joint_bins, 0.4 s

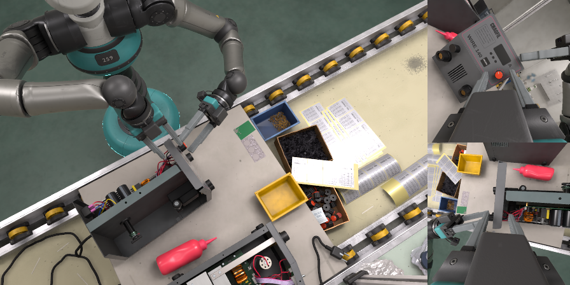R joints 124 16 -100 95 -74 68 -113, 427 82 317, 33 26 -91, 25 -95 -18, 44. L joints -2 47 7 122 111 -45 12, 407 133 251, 53 -84 -5, -36 -29 89, 48. Torso joints 140. Camera 748 79 1179, -32 12 -94, 36 93 0

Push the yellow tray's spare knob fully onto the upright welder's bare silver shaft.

140 135 140 127 141 145 123 140 114 130 159 119 151 106 115 154 128
